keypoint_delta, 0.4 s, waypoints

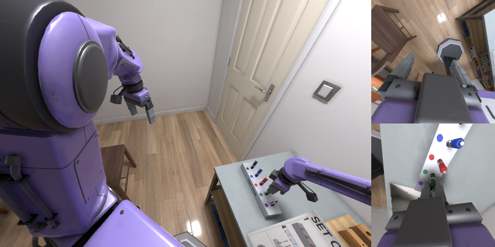R 417 636 223, 0 100 0, 74 0 68, 14. L -185 335 412, 0 100 0, 86 0 -51, 94. Base. Camera 758, 0 68 73, 100 0 0

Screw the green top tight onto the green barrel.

R500500500493500493507500507 L500500500 B500500500
